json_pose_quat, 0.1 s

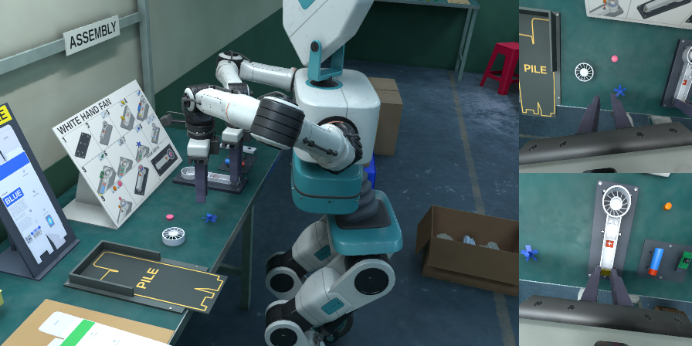R 306 -15 38, 0 0 -100, -25 -97 0, 23. L 380 220 106, 0 0 -100, 0 -100 0, 26. Base. Camera 235 1311 755, 0 -88 -47, -100 -2 4
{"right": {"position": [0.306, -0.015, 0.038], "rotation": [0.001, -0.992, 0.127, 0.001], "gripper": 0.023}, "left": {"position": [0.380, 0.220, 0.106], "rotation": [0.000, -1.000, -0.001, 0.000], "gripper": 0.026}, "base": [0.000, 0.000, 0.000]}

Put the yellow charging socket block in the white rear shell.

{"right": {"gripper": 0.038}}
